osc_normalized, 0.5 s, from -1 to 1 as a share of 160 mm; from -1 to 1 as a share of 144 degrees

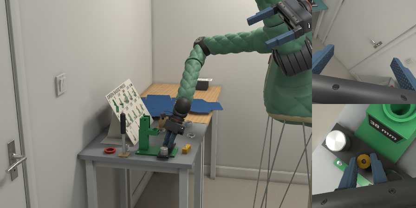R 630 -39 43, 31 32 -89, 74 -68 1, 25. L 219 761 705, 88 25 -40, 41 -82 41, 110. Base. Camera 237 1937 842, 21 -94 -28, -98 -22 -1

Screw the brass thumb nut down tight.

[0.004, 0.017, 0.002, 0.000, 0.000, -0.421, 0.99, 0.000, 0.013, -0.007, 0.000, 0.000, 0.000, -1.00, 0.000, 0.000, 0.000]
